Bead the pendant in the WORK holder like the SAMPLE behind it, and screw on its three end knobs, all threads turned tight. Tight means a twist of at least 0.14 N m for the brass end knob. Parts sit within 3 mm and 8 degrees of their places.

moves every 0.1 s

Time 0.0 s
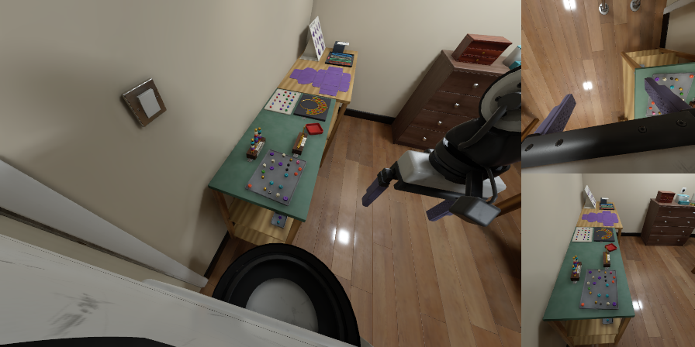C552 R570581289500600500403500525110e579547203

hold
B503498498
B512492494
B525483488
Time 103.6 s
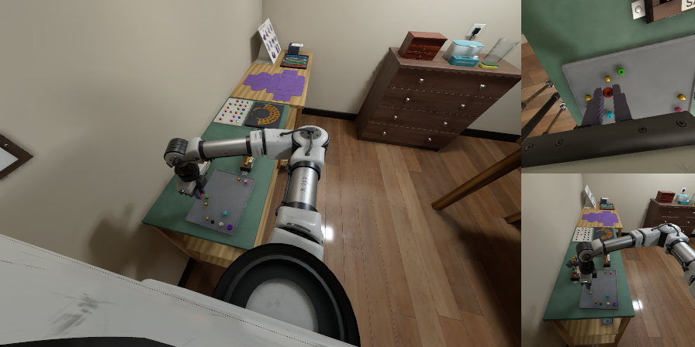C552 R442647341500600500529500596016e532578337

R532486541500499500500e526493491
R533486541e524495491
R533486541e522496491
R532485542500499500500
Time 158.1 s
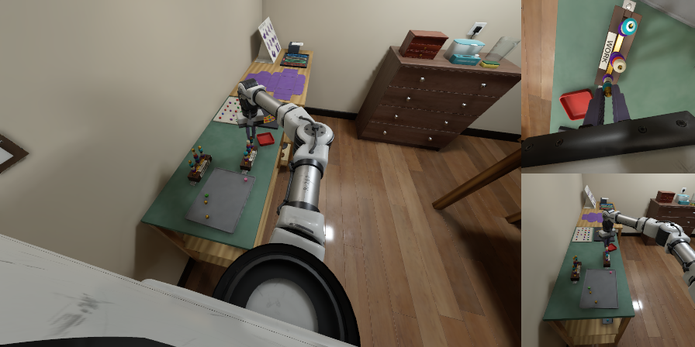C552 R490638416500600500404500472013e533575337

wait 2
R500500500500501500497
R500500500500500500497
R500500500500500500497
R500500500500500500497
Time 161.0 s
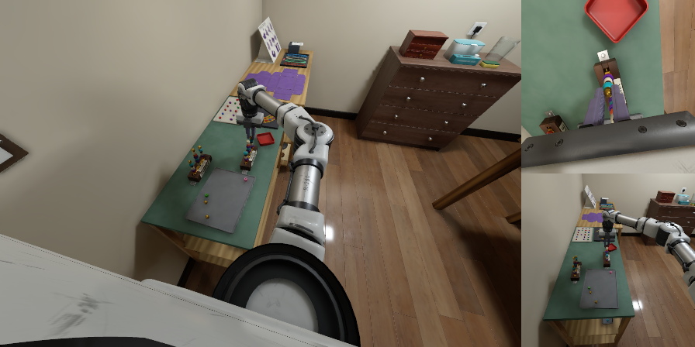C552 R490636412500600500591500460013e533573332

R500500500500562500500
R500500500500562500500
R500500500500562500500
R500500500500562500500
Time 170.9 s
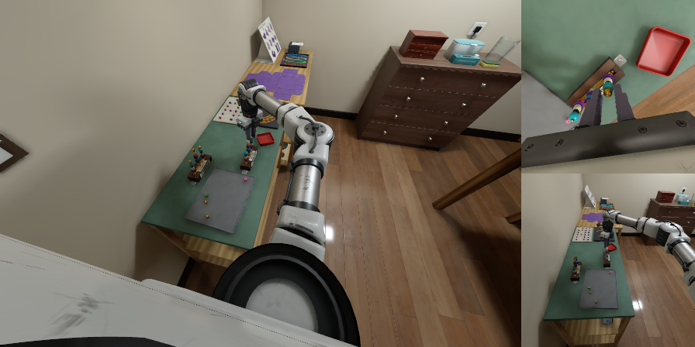C552 R490639416500600500562500578020e533575337

R500500500500438500500
R500500500501439500500
R500500500501439500500
R500500500500438500500
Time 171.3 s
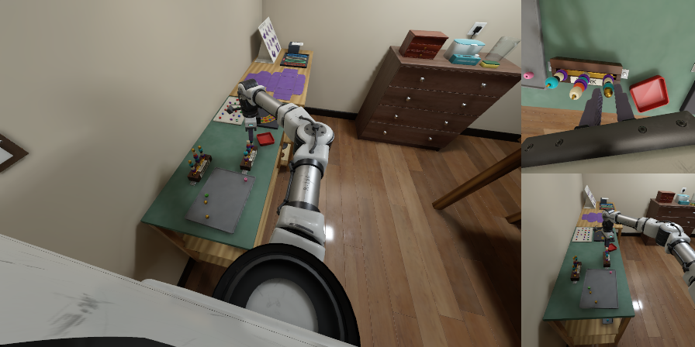C552 R490639416500600500491500600020e533575337

R500500501500438499500
R500500500500438500500
R500500500500438500500
R500500500500439500500
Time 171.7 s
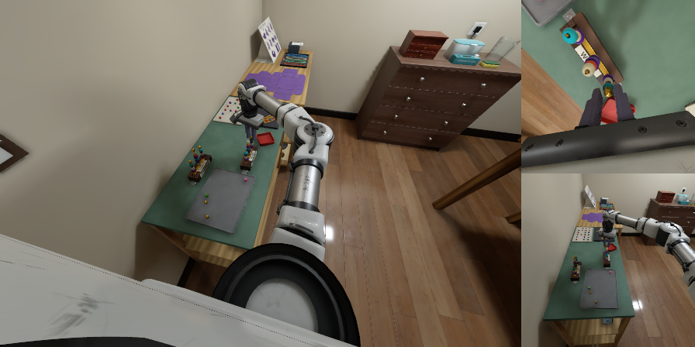C552 R490639416500600500417500556020e533575337

R499500500500439500500
R500500500500442500480
R500500500500462500500
hold
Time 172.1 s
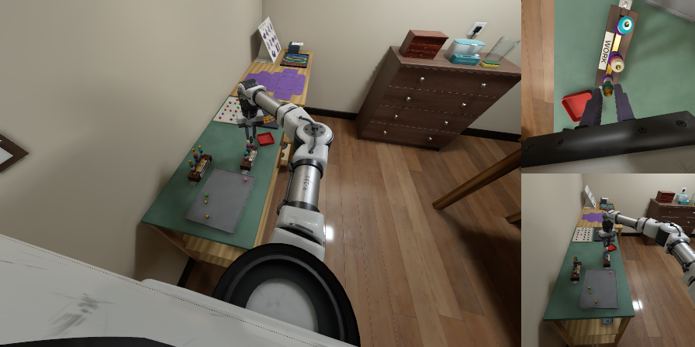C552 R490639416500600500403500474018e533575337

hold
R500500500500500500500
hold
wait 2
R500500500500524500500
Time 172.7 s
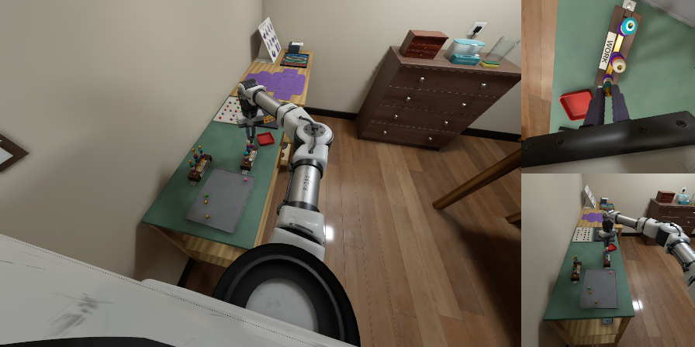C552 R490639416500600500404500472012e533575337

R500500500500549500500
R500500500500561500500
R500500500500561500500
R500500500500561500500e501503500
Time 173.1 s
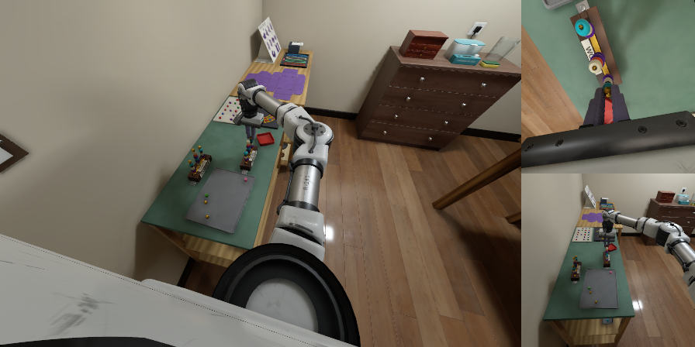C552 R490639416500600500411500546012e533575337

R500500500500562500500
R500500500500562500500
R500500500500562500500
R500500500500562500500
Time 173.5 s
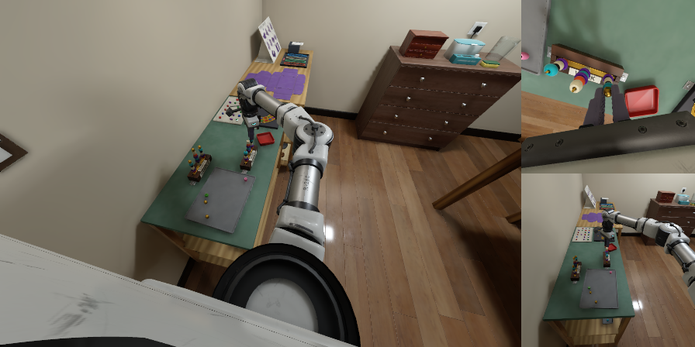C552 R490636412500600500469500595012e532573332

R500500500500562501500
R500500500500562501500
R500500500500561500500
R500500500500561500500
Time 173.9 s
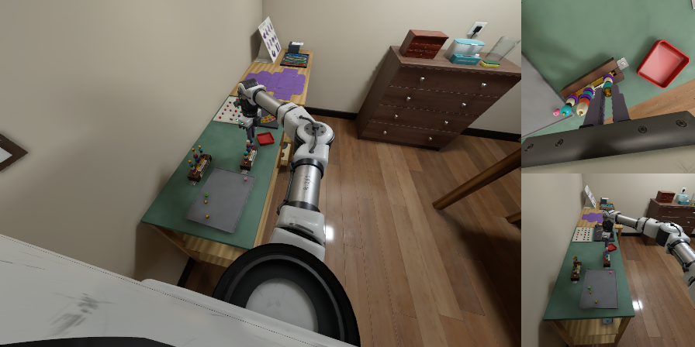C552 R490636412500600500562500578012e533573332

R500500500500562500500
R500500501500562500500
R500500501500562500500
R500500500500562500500e501503501
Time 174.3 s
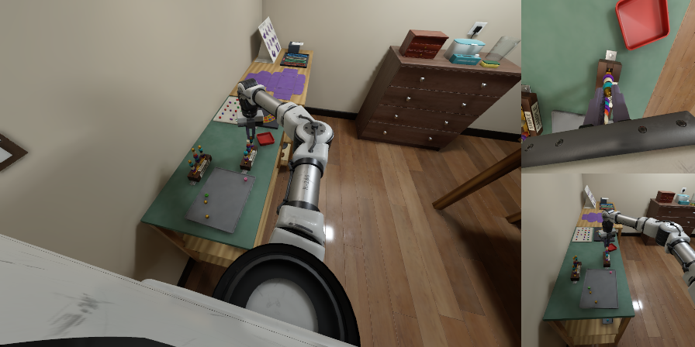C552 R490636412500600500600500502012e532572332

R500500500500560501500
R500500500500546501500
R500500500500484500500
R500500500500467499500
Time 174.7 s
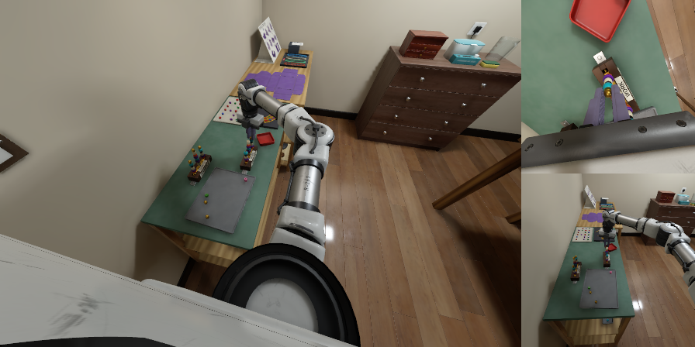C552 R490639416500600500586500448012e533575337

hold
hold
hold
R500500500500510500500
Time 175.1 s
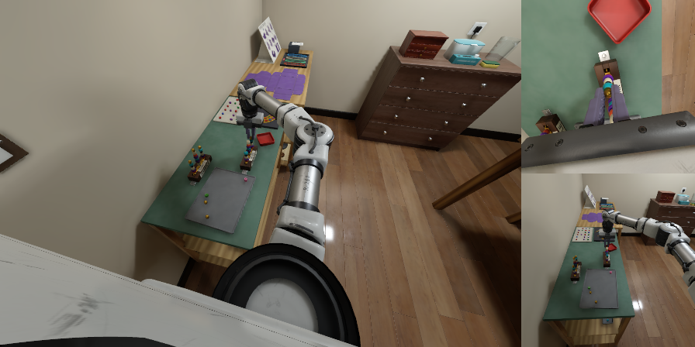C552 R490637412500600500597500474012e533573332

R500500500500520500500
R500500500500526500500
R500500500500526500500
R500500500500526500500
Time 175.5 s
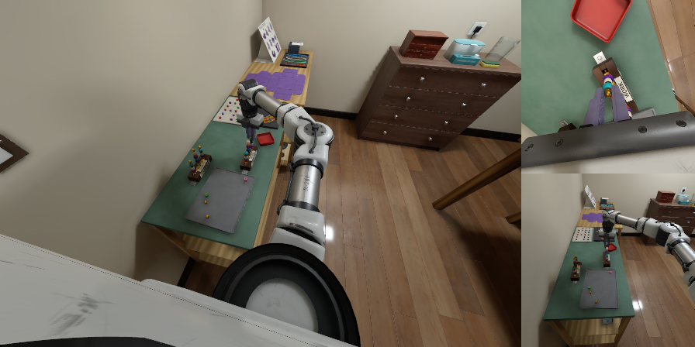C552 R491637412500600500584500446013e533573332

R500500500500525500510
R500500500500516500509
hold
R500500500500501500500
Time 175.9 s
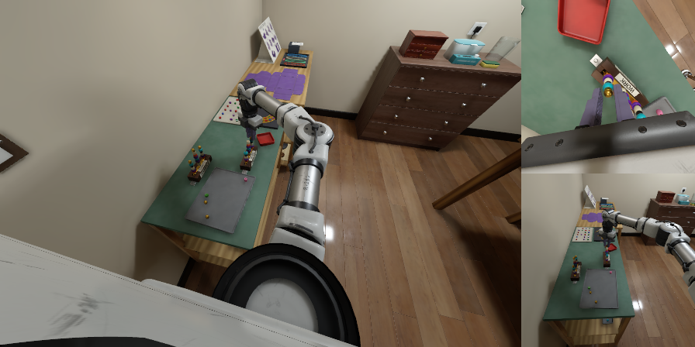C552 R491637412501600500569500428022e533573332

hold
hold
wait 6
R500489500500498500500
R500478498500495500500
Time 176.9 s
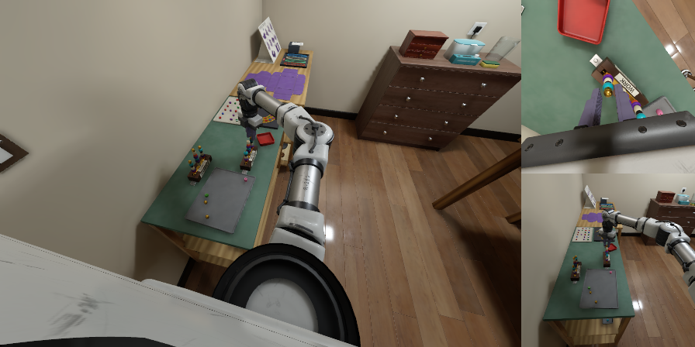C552 R491635412501600500570500428022e533572332

R496471490500489500500
R491475480500482500500
R485484467500477500500
R480495455499473500500
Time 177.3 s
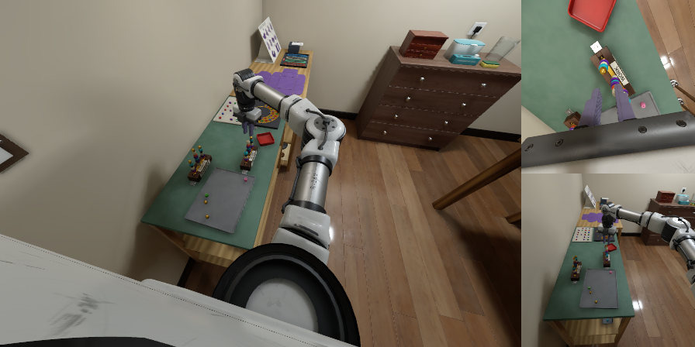C552 R487626404500600501584500446022e538567330

R477500448499471500500
R476501447499471500500
R477506448500471500500
R477512449499471500500
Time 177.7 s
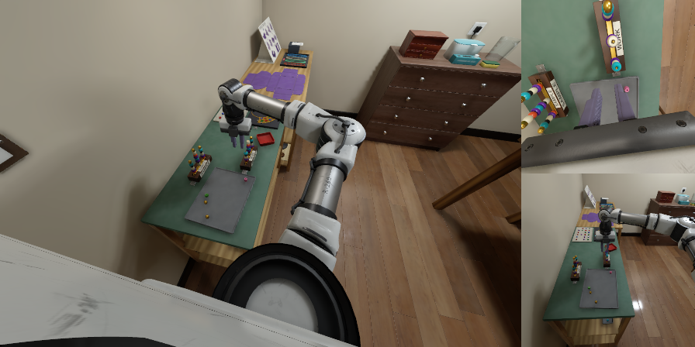C552 R477626383500600501599500484022e547566326

R477518450499470500500
R478521451499470500500
R478523451499471500500e501515500
R478524451499471500500
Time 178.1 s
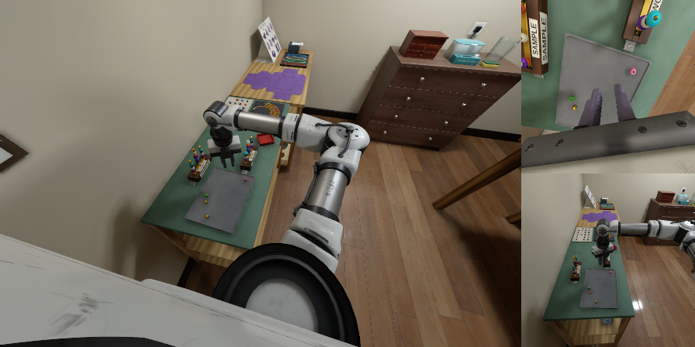C552 R468634363501600500596499526022e549570325

R478524452499471500500
R478522452500471500500
R478523451500471500500
R478523452499471501500
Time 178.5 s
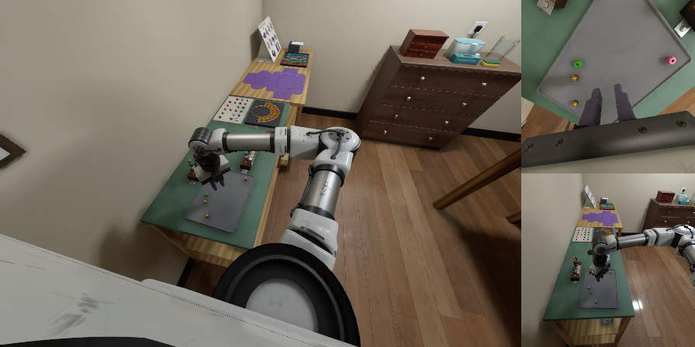C552 R459641345501600501580499559022e546573327

R479523454499471500500
R480522456499474500500
R483517463500484500500
R488512474
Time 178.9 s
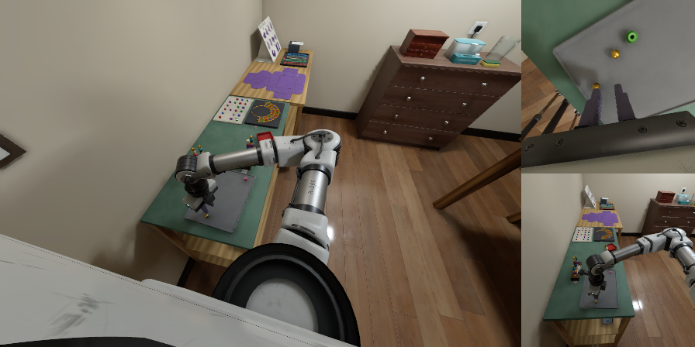C552 R450651325500600500551500586022e538577330

R494506487
R498502496
hold
hold
R500505500
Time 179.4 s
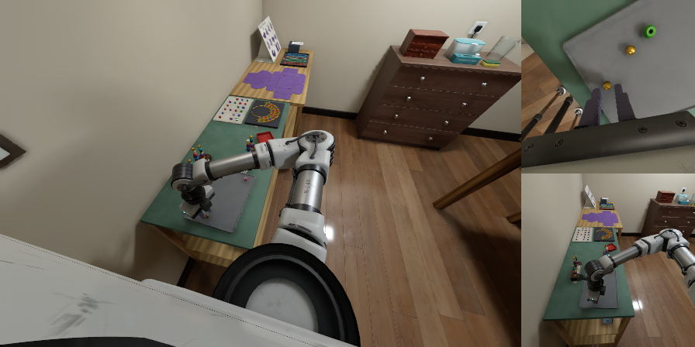C552 R448653322500600500551500586022e536579331

R499511500
R499514500
R499513501
hold
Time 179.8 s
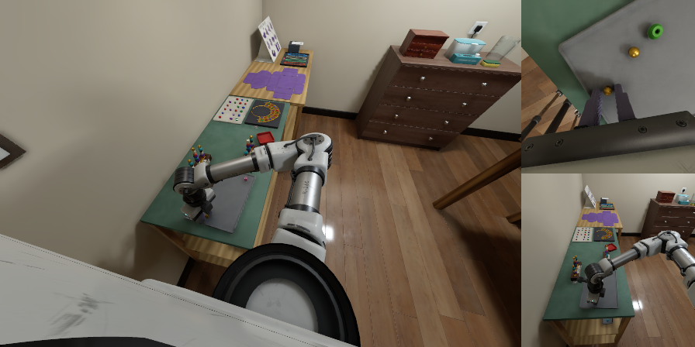C552 R448657322500600500551500586022e535581331

R500503500
hold
R500500499500500500488
hold
hold
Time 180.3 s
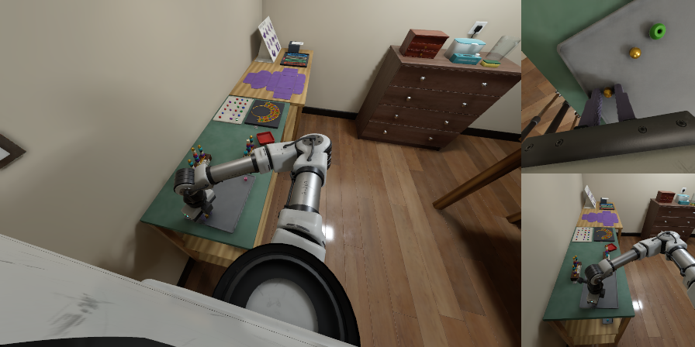C552 R448658322500600500551500586021e535581331

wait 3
R500500500500500500497
R500500500500500500497
R500500500500500500497
R500500500500500500497
R500500500500500500497
R500494500500500500497
R500484500500500500497
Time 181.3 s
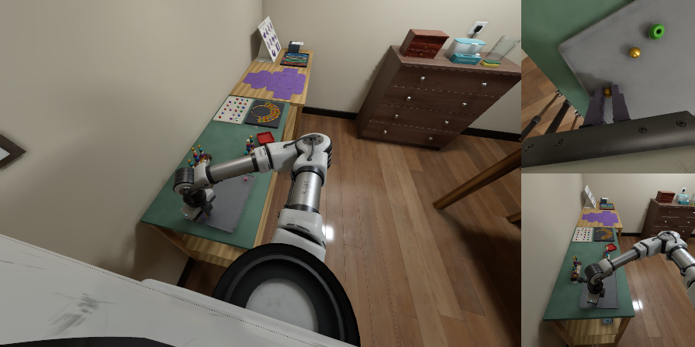C552 R447657321500600500551500586013e535581331

R503473507500495500497
R508466517500488500497
R514466529500479500497
R519471539499470500497
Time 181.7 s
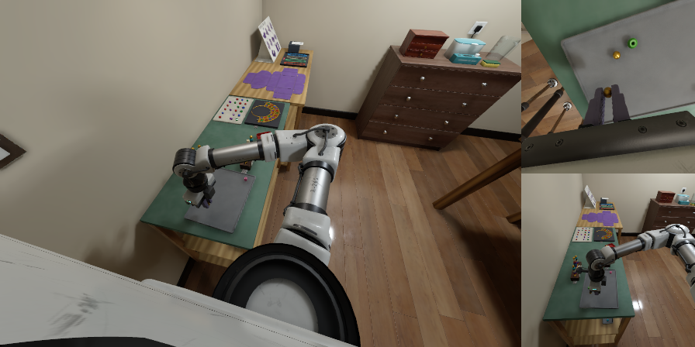C552 R452643330500600500531500595013e540573330

R522477546499464500497
R523479548500461500497
R523479548501461500497
R523479547500461500497
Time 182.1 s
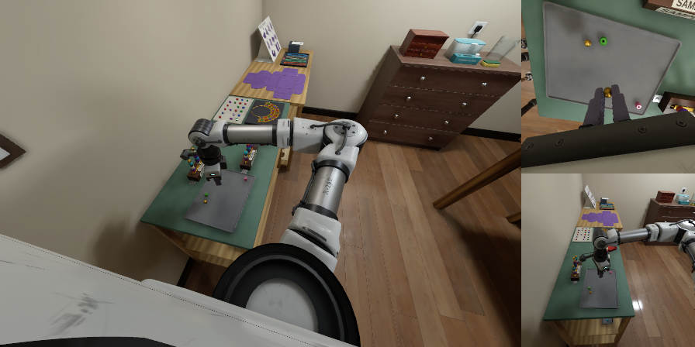C552 R461634349500600500478500598013e547567326

R523479547500461500497
R523479547500461500497
R522479548501461500497
R523479548501461500497
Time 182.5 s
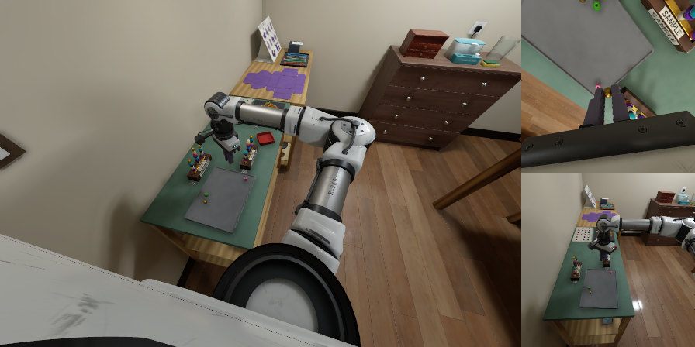C552 R471626369500600500430500572013e549564324

R522481548500461500500
R523484548500461499497
R523488549501461499497
R523494549501462500497
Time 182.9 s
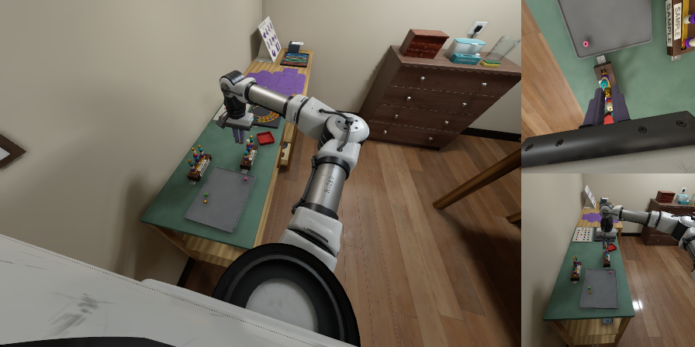C552 R481620389500600499403500525013e546563326

R521498543501471500500
R515500533501485500500
R509500520501495500497
R504501509501499500497
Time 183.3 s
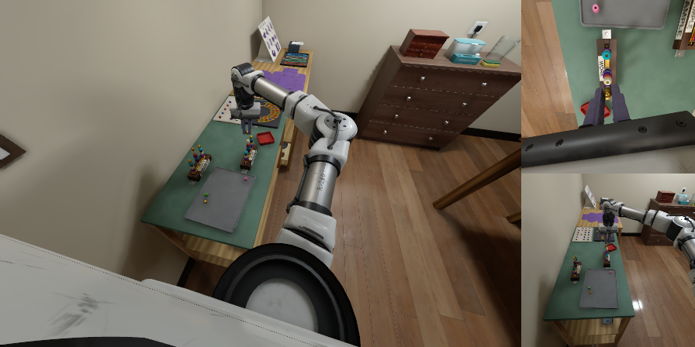C552 R487620400500600500400500505013e541564328

R501501502501500499497
R499500500500500499497
R499500500500500500497
R500500500500500500497
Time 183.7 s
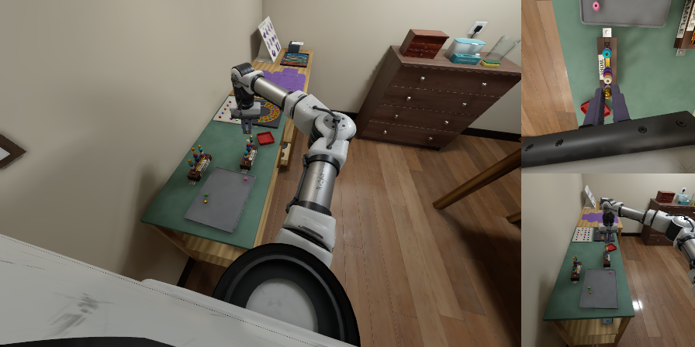C552 R487620401500600500400500505013e541564329

R500504500e501498500
R500511500500500500497
R500516500
R501518500
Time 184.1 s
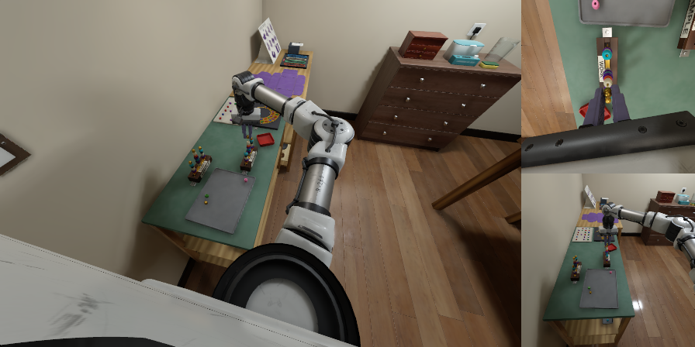C552 R487629405500600500400500504013e541570333

R500513501500500500497
R500509500500500500497
R500506500500500500497
R500506500500500500497
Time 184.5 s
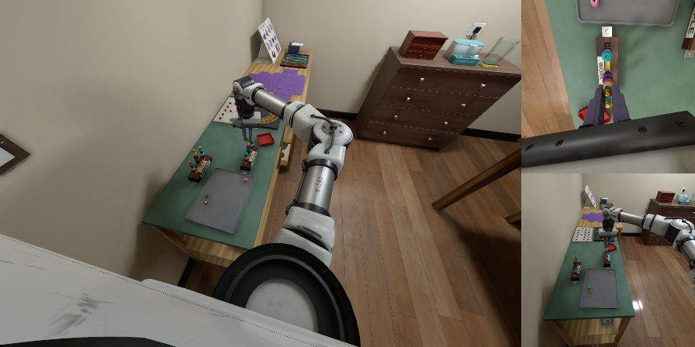C552 R487632405500600500400500504013e541572333

R500505500500500500497
hold
hold
R500502501500524500500
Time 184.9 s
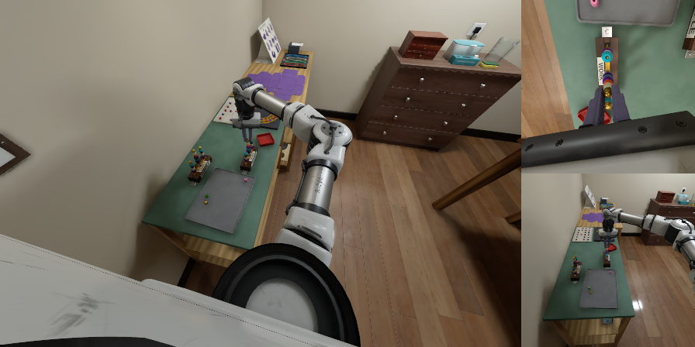C552 R487633405500600500400500504013e541572334

R500502501500549500500
R500502501500561500500
R500502500500562500500
R500502500500562500500
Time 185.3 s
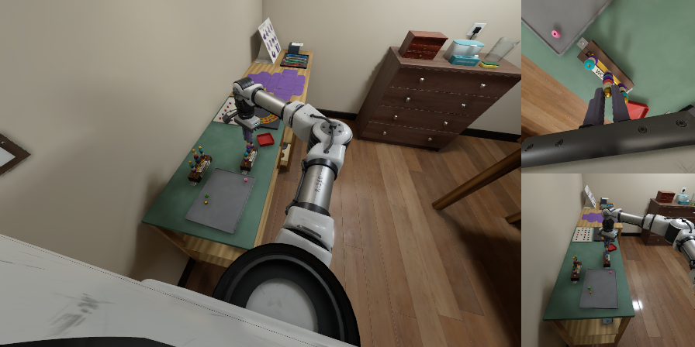C552 R487633405500600500438500578013e541571334

R500502501500562500500
R500502501500562500500
R500502501500562500500
R501502501501562500500
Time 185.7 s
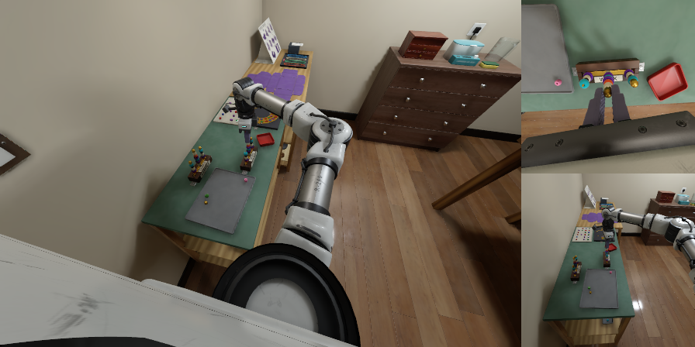C552 R487633405500600499520500598013e541570334

R501502501500562500500
R501502501500562500500
R500502501500562500500e500501500
R500502501500562500500
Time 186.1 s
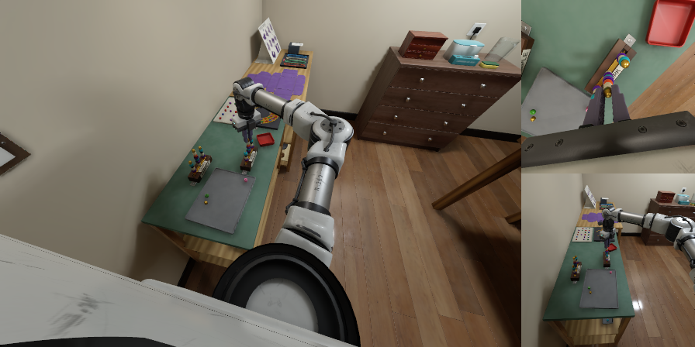C552 R487633405500600500582500557013e541569334

R500502501500563500500
R501502501500563500500
R501502501500562500500
R501502501500562500500
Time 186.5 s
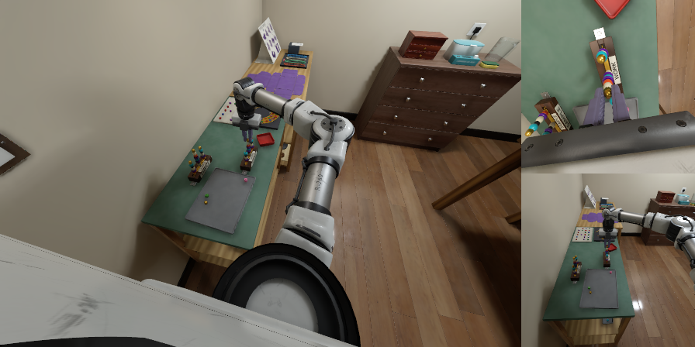C552 R487633405500600500596500474013e541568333

R500502501500562500500
R500502501500562500500
R500502501500562500500
R500502501500562500500
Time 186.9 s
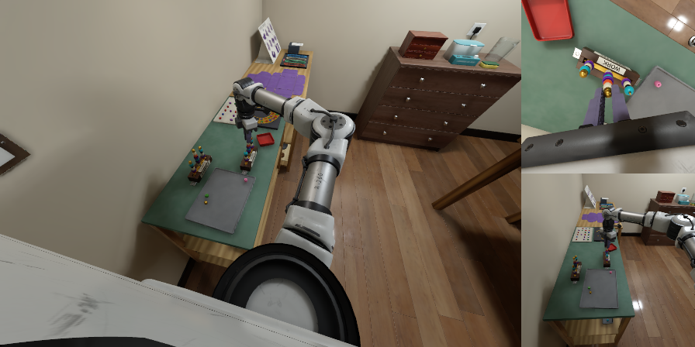C552 R487633405500600500532500405013e541567333

R500502501500562500500e500501500
R500502501500562500500
R501502501500559500510
R501502501500538500508
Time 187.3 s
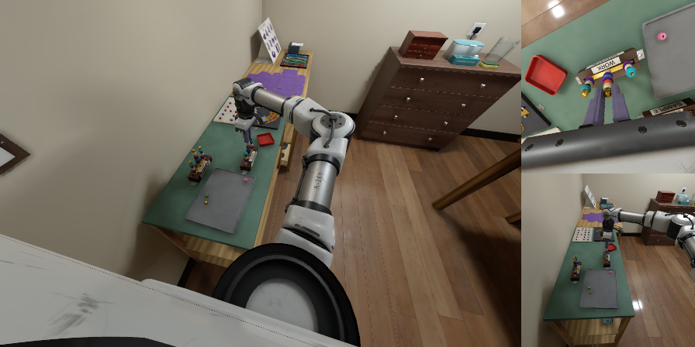C552 R487633405500600500452500412013e541566333

R501502501500516500500
hold
hold
hold
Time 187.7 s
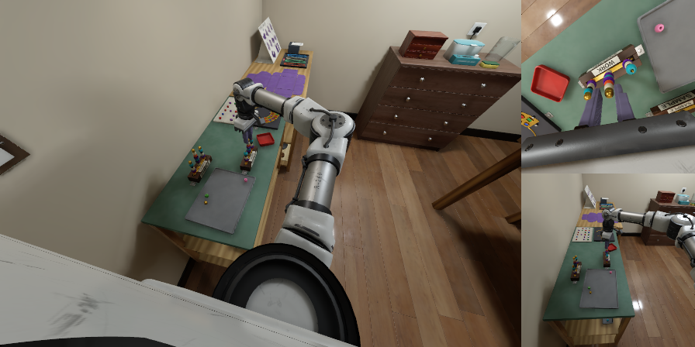C552 R487633400500600500447500415021e541566328

R499499499500496500500
R500499499500476500500
R500500500500453500500
R500500500500441500500
